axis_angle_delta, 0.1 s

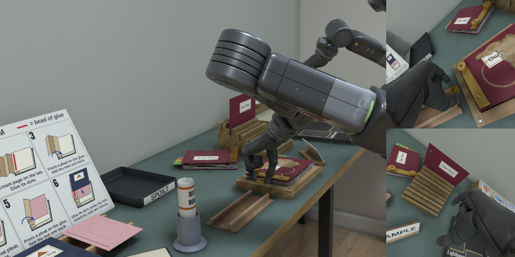R 460 -309 185, -4 7 -100, 100 -1 -4, 56, tips 15 -2 125, 15 95 126, 6 43 75, -10 40 66, -22 39 60. L 416 98 53, 1 0 -100, -100 0 -1, 9, tips 15 -30 124, 15 -64 125, 6 -45 62, -10 -42 56, -22 -42 51. Base. Camera -94 1082 495, 57 -78 -26, -82 -57 -6

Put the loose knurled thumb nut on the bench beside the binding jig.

right position: 0.5 2.7 -0.6; rotation: 0.88 0.42 -0.20 9.8; gripper: 4.2; thumb: 0.0 1.0 0.0; index: 0.0 -1.1 0.0; middle: 0.0 0.0 0.0; ring: 0.0 0.0 0.1; little: 0.0 0.0 0.0
left position: 0.2 -0.4 2.2; rotation: -0.44 0.56 0.70 5.0; gripper: 0.0; thumb: 0.1 -1.1 -0.3; index: 0.1 0.9 -0.2; middle: 0.0 0.0 0.0; ring: 0.0 0.0 0.0; little: 0.0 0.0 0.0
